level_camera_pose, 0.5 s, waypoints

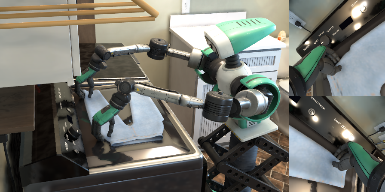R -268 753 1594, 7 100 1, -96 7 -28, 15, tips 15 32 125, 21 63 125, 4 60 125, -12 60 122, -28 62 109. L -146 753 1242, 7 100 3, 96 -7 26, 17, tips 15 -31 124, 21 -63 125, 4 -63 125, -12 -61 122, -28 -62 109. Base. Camera 1734, 0 43 90, 100 -1 0
R433688648507600501404507472015t500500500i500500500m500500500r500500500l500500500 L464688560507600503596493526017t500500500i500500500m500500500r500500500l500500500 B500500500

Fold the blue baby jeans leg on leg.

R435689649508600502404508472000t500511500i500491500m500490500r500488500l500490500 L465690561508600503596492525001t500491500i500508500m500508500r500510500l500510500
